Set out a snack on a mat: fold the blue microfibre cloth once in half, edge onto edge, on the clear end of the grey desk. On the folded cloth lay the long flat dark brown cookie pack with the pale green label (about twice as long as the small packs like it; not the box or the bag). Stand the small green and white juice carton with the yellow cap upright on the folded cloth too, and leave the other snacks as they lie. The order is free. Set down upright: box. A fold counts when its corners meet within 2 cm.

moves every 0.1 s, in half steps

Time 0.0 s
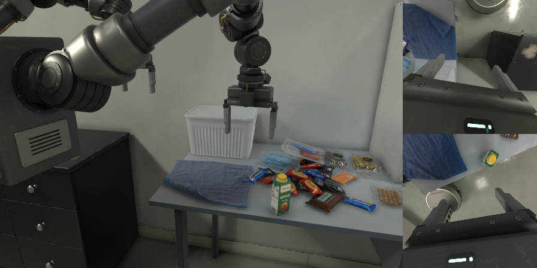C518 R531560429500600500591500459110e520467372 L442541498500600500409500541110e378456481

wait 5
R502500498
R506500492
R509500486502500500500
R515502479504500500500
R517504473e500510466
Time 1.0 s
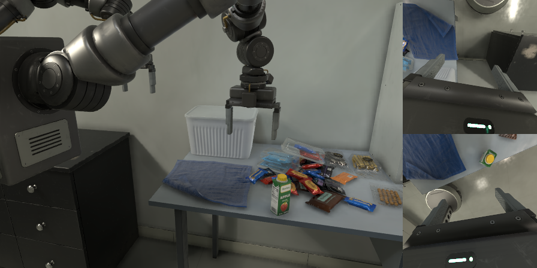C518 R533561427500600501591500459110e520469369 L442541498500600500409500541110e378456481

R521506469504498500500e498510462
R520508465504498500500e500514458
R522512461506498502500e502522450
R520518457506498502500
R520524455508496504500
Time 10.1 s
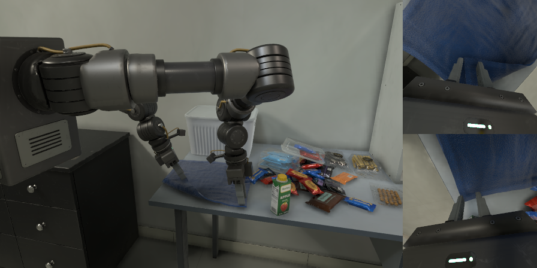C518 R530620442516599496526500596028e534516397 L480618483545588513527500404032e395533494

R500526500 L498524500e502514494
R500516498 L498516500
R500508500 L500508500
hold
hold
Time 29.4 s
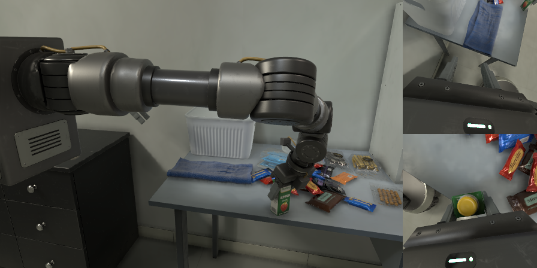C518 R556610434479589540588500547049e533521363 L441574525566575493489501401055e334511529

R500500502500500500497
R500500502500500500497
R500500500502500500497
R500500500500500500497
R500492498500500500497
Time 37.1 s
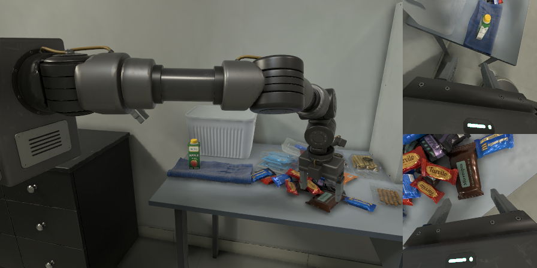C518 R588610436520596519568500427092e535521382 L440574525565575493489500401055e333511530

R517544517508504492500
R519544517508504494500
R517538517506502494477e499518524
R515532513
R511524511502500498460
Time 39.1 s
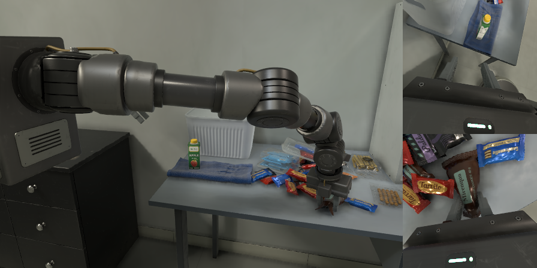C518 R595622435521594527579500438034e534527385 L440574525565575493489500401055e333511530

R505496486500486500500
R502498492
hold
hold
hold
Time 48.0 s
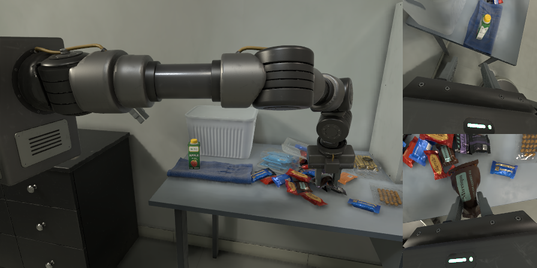C518 R588599432515593533598492480034e534516369 L440574525565575493489500401055e333511530

R444494551504458506500
R443494553504456506500
R443494553504456506500
R443496553504456506500
R443496555504456506500
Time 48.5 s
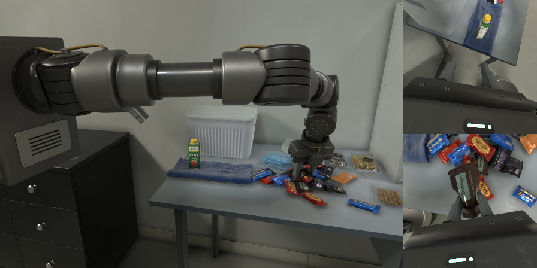C518 R574598444498592538599496515034e534515375 L440574525565575493489500401055e333511530

R443496557502456506500
R441498559502458506500
R441500561504458506500e499490558
R439502563504458506500
R439502567504456506500
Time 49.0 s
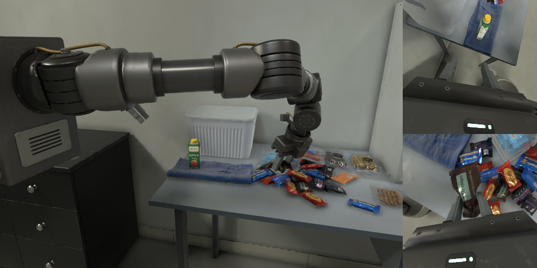C518 R561598459480591537588500548034e535513387 L440574525565575493489500401055e333511530

R439506571504456504500
R440508575504456504500
R438510577504458506500
R438510577504458506500
R438512577504456506500
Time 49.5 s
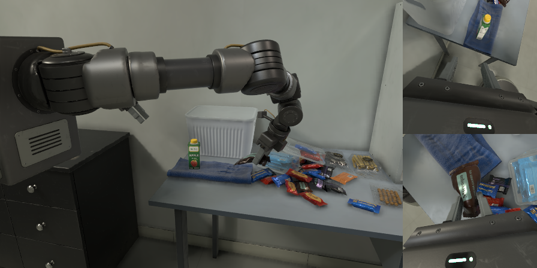C518 R546600476464589530565501576034e531514409 L440574525565575493489500401055e333511530

R438510577504456506500
R438510577504458506500
R442514575504460504500
R449530565502464504500e439534599
R460550550502472502500e442554581
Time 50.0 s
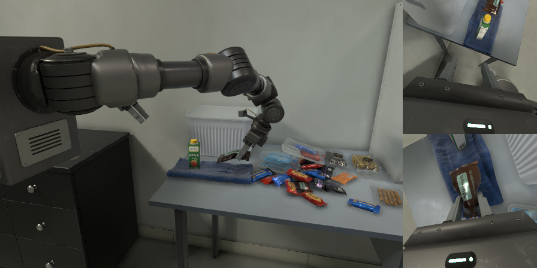C518 R532604494453586518536500593034e518519435 L440574525565575493489500401055e333511530

R477566527502484502500e456568548
R491568510502494500500e469568526
R500558500e483554511
R502540500e486540507
R500522500500500500500e494522502
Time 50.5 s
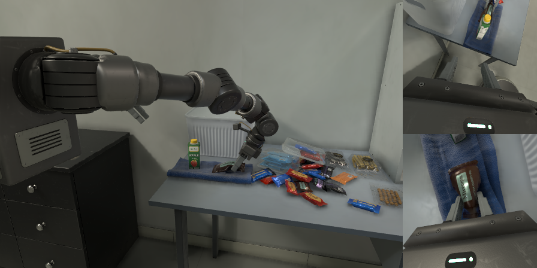C518 R529618497451586515529500596034e511533443 L440574525565575493489500401055e333511530

Re498508500
hold
hold
hold
hold
hold
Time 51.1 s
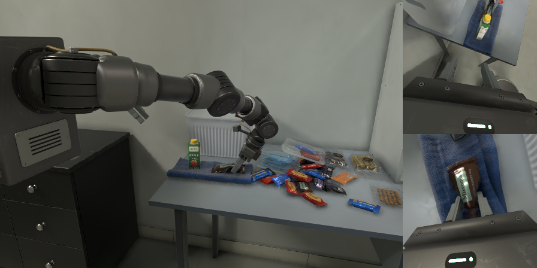C518 R529619497451586515529500596034e511534443 L440574525565575493489500401055e333511530

hold
hold
hold
hold
hold
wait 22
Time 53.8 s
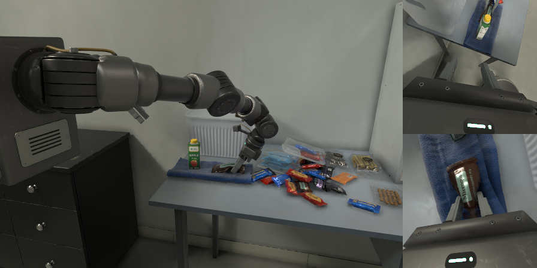C518 R529619497451586515529500596034e511534443 L440574525565575493489500401055e333511530

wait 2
R500498500500500500540
R500496500500500500540
R500494500500500500540
R502492500500500500532
R506482498
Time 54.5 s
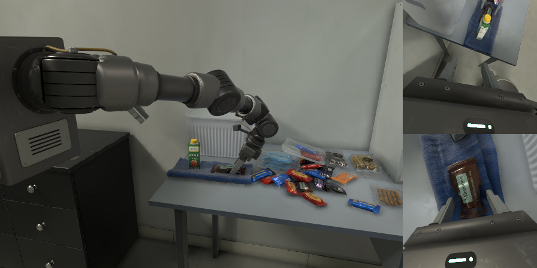C518 R529618497451586515529500596081e511533443 L440574525565575493489500401055e333511530

R512470495
R520450493
R529436489500502500500
R539432476498506496500
R548440460496514492500
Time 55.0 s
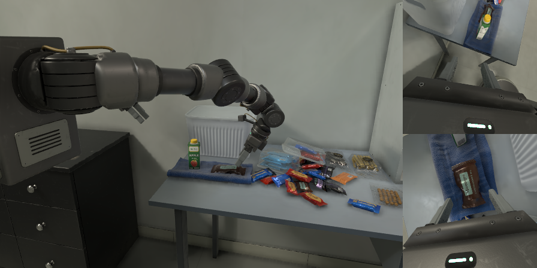C518 R535607495452586515530500595084e514525441 L440574525565575493489500401055e333511530

R555456443493524486500
R559474431491530482464e547454430
R560486423489532481500e544472424
R560490421487532481500e540482424
R562492423487534481500
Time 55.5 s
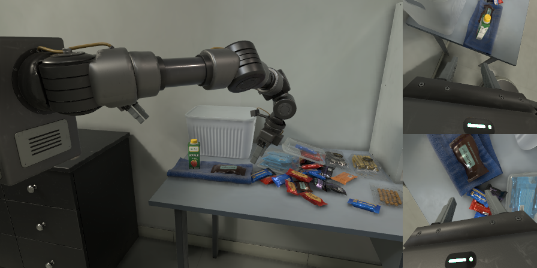C518 R549600479468593518552501586060e525514424 L440574525565575493489500401055e333511530

R566494425487534479500
R572498426487534479500
R577504428487534481500
R583506432489534481500
R589510434489534479500
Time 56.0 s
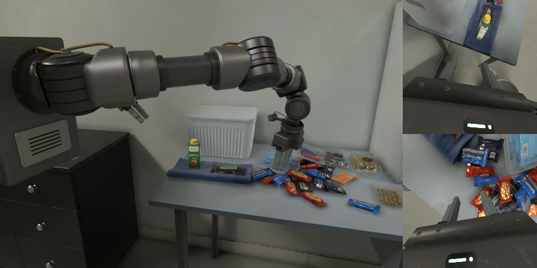C518 R566600462488598515573499568048e530513410 L440574525565575493489500401055e333511530

R591512435489534479500
R591516435487532479500
R579526444489530483500
R564538457491524484500
R539544476493518488500
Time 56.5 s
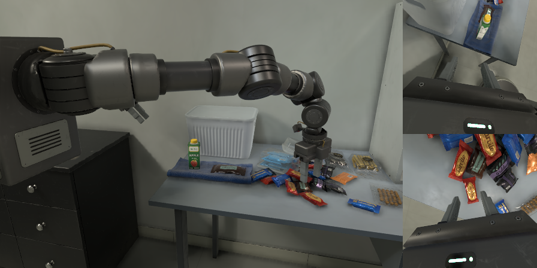C518 R585605448506600507588492548048e530518411 L440574525565575493489500401055e333511530

R518540491
R504524498
R500510500
hold
R498500500
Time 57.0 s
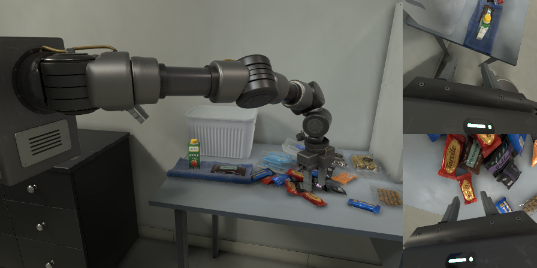C518 R588611447509599505589490545048e529523413 L440574525565575493489500401055e333511530

hold
hold
R500510500
R498524498
R498540498
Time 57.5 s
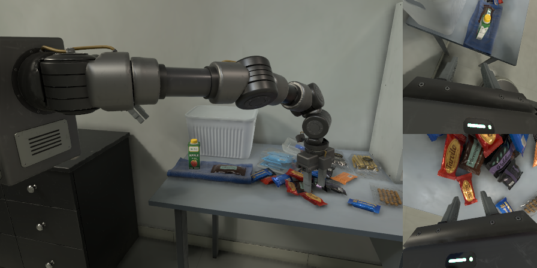C518 R588613447509599505589490545048e529524413 L440574525565575493489500401055e333511530

R498548498500500500497
R500544498500500500496
R500532498
R500518500
R500508500500500500497
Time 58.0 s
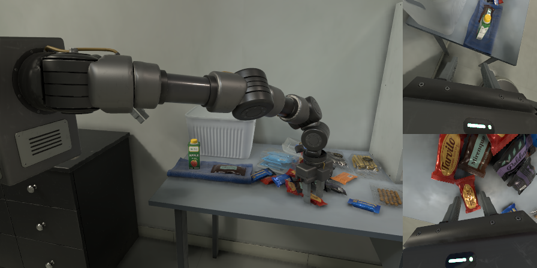C518 R587621446509599505589490544044e528530416 L440574525565575493489500401055e333511530

R500504500
R500502500500500500497
R500502500
R500502500500500500497
hold
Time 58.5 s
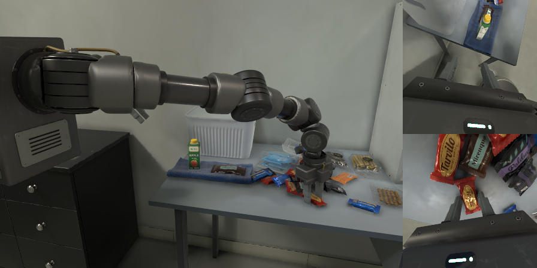C518 R587622446509599505589490545038e527531416 L440574525565575493489500401055e333511530

R500500500
R500500500500500500496
R500502500500500500509
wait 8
R498488500502504500500
R498476502506506502500
R502460506510510504500
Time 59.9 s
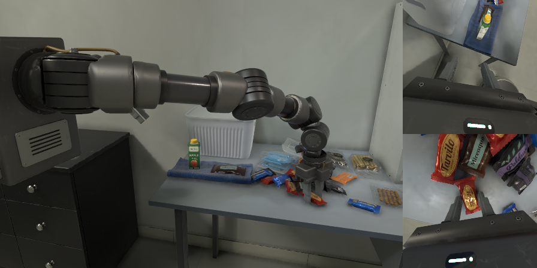C518 R587620447509599506590489543039e528529414 L440574525565575493489500401055e333511530

R503458514512514505500
R505466530516518505500
R508484544518520507500
R510500546518520507500
R510510538514516505500
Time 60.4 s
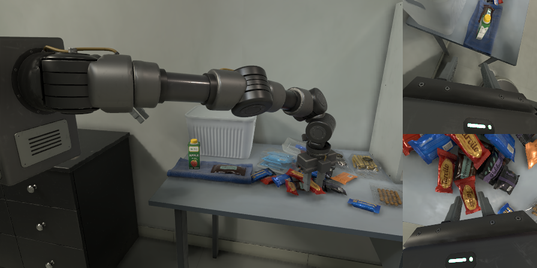C518 R589614453505598517595490528039e527530418 L440574525565575493489500401055e333511530

R507518522
R502522510
R500524504
R500520502
R500514500
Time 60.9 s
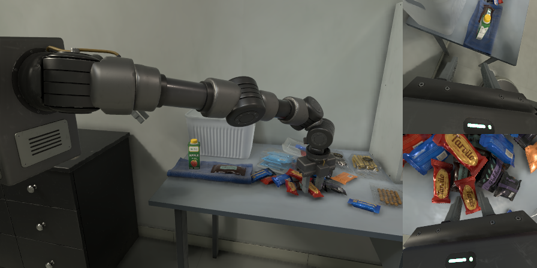C518 R590619457505598521596490524039e524536421 L440574525565575493489500401055e333511530

hold
hold
hold
R500498500500502500511 L508510502500502504460
L518524503500502506460
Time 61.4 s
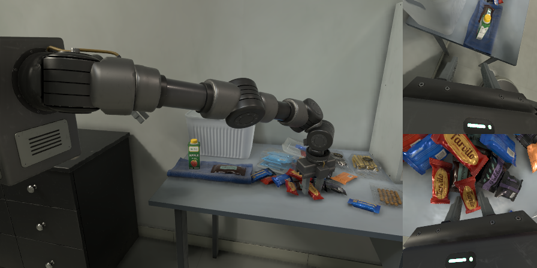C518 R590620456506598521597489524042e524537421 L440575525565576493489500401051e334511529

L536548506501506512460
R502500500 L550566508503508516464
R500498500 L563582509503510520500
R500496500 L569590511505510522500
R498484498 L571594513505510524500
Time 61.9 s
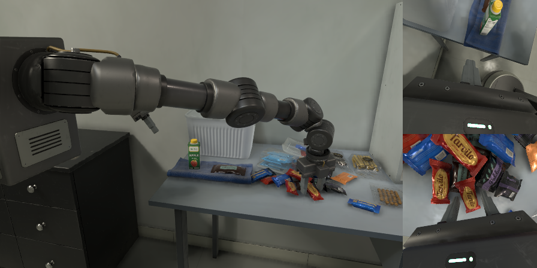C518 R590619457506598521597489523050e524536421 L452590527554584490482500402000e355516524

R498472494 L567594511505510522500
R498456490 L554590507505506516500
R493448484 L536582506504504510500
R481440475500500502500 L522572505
R468432468 L514566503
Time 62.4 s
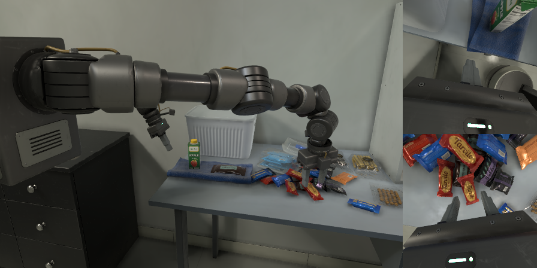C518 R589610454506598521597490523050e529527414 L464611529543590489477500403000e381527509

R454428454 L510556502
R443426447 L508544500
R433428439 L504528502
R429428437
R431432439 L498504502
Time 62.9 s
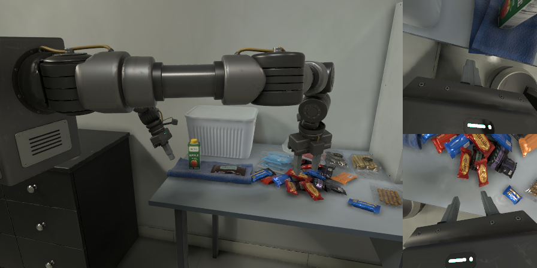C518 R576593442506598521597489523050e535516380 L466620529543590490477500403000e386535503

R437438445
R450452456
R462466468
R477482483
hold
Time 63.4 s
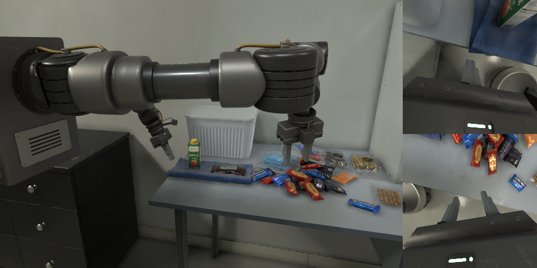C518 R566582432506598521597489523050e533515365 L466620529543590490477500403000e385535503

L500500500
hold
hold
L502508500
L504518500
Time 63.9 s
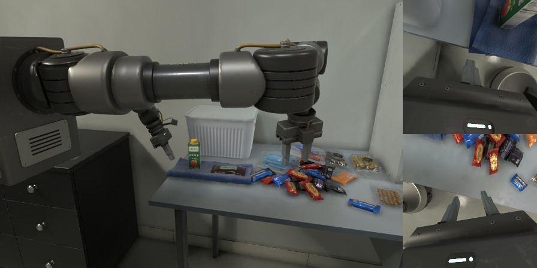C518 R565582432505598521597490523050e533515365 L466621529543590490477500403000e386535503

L506526498
L510522498
L514514495
L516504497
L516500497
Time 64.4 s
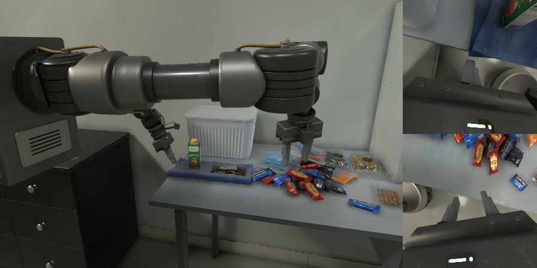C518 R565582432505598521597490523050e533515365 L468625529543590490477500403000e391541496

L518498497e517514473
L518498497e509506486
L514500497e502500498
L508500496e498496504
L502500500e496494508
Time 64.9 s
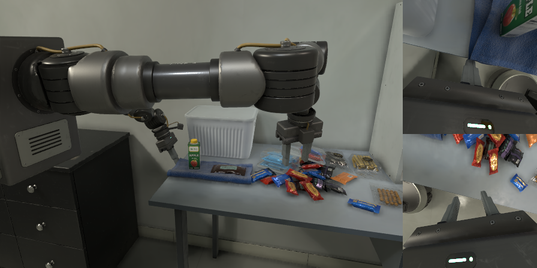C518 R565582432505598521597490523050e533514365 L472625528543590490477500403000e393542492

L488498505e487484523
L478496507e476472539
L468490508
L462484508
L460464504
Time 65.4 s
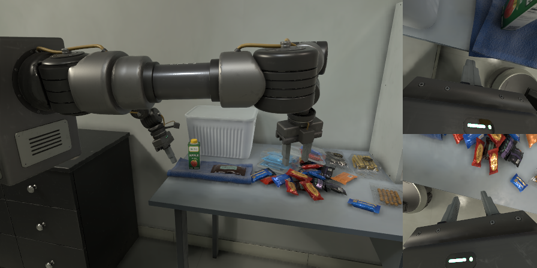C518 R565582432505598521597490523050e533515365 L467623529543590490477500403000e387536502

L462444498
L466428496
L468430494
L474442495
L482462497
